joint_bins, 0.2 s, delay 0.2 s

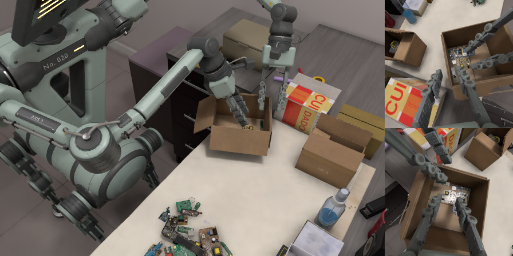R joints 88 -7 -77 84 -118 87 55, 546 240 77, 41 26 -87, 53 -85 0, 36. L joints -37 122 29 93 -39 56 -54, 594 310 93, 26 -46 -85, -87 -49 0, 36. Torso joints 221. Camera 826 -355 724, -41 53 -74, 79 61 0

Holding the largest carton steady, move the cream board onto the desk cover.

127 128 127 126 127 126 127 80 128 128 128 128 128 128 128 79 128
